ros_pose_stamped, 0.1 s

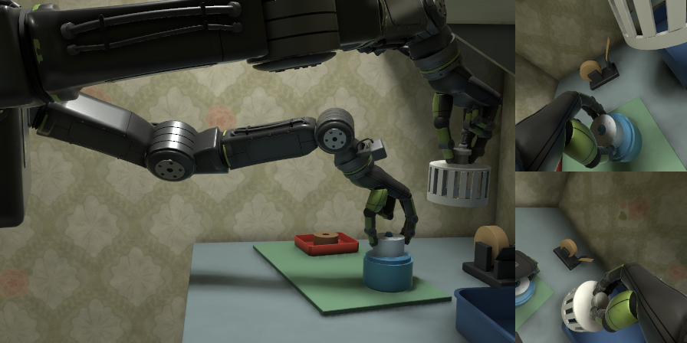R 710 -111 265, 0 -2 -100, 100 9 0, 15, tips 16 31 124, 24 60 124, 6 62 125, -10 43 56, -22 42 51. L 694 40 100, 1 -1 -100, -100 -2 -1, 48, tips 15 -15 124, 24 -77 125, 6 -79 125, -10 -42 56, -22 -41 51. Base. Camera 133 -764 344, 35 93 -13, 93 -36 0
right_pose: {position: {x: 0.7097, y: -0.1108, z: 0.2646}, orientation: {x: 0.675, y: 0.738, z: -0.007, w: 0.007}}
right_gripper: {position: 0.0150}
right_thumb: {thumb_x: 0.0160, thumb_y: 0.0312, thumb_z: 0.1237}
right_index: {index_x: 0.0244, index_y: 0.0603, index_z: 0.1245}
right_middle: {middle_x: 0.0063, middle_y: 0.0620, middle_z: 0.1254}
right_ring: {ring_x: -0.0102, ring_y: 0.0429, ring_z: 0.0561}
right_little: {little_x: -0.0219, little_y: 0.0415, little_z: 0.0508}
left_pose: {position: {x: 0.6939, y: 0.0402, z: 0.0995}, orientation: {x: 0.713, y: -0.702, z: 0.006, w: 0.002}}
left_gripper: {position: 0.0477}
left_thumb: {thumb_x: 0.0149, thumb_y: -0.0155, thumb_z: 0.1241}
left_index: {index_x: 0.0239, index_y: -0.0771, index_z: 0.1253}
left_middle: {middle_x: 0.0061, middle_y: -0.0792, middle_z: 0.1248}
left_ring: {ring_x: -0.0100, ring_y: -0.0424, ring_z: 0.0561}
left_little: {little_x: -0.0218, little_y: -0.0415, little_z: 0.0508}
base: {forward: 0.0000, left: 0.0000, turn_left: 0.000}

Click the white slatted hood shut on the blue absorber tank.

right_pose: {position: {x: 0.7103, y: -0.1108, z: 0.2644}, orientation: {x: 0.675, y: 0.738, z: -0.007, w: 0.007}}
right_gripper: {position: 0.0004}
right_thumb: {thumb_x: 0.0176, thumb_y: 0.0512, thumb_z: 0.1167}
right_index: {index_x: 0.0224, index_y: 0.0507, index_z: 0.1209}
right_middle: {middle_x: 0.0059, middle_y: 0.0489, middle_z: 0.1199}
right_ring: {ring_x: -0.0106, ring_y: 0.0424, ring_z: 0.0558}
right_little: {little_x: -0.0214, little_y: 0.0413, little_z: 0.0510}
left_pose: {position: {x: 0.6930, y: 0.0405, z: 0.0957}, orientation: {x: 0.713, y: -0.702, z: 0.003, w: 0.004}}
left_gripper: {position: 0.0516}
left_thumb: {thumb_x: 0.0149, thumb_y: -0.0125, thumb_z: 0.1241}
left_index: {index_x: 0.0239, index_y: -0.0801, index_z: 0.1253}
left_middle: {middle_x: 0.0060, middle_y: -0.0822, middle_z: 0.1248}
left_ring: {ring_x: -0.0105, ring_y: -0.0419, ring_z: 0.0567}
left_little: {little_x: -0.0210, little_y: -0.0407, little_z: 0.0514}
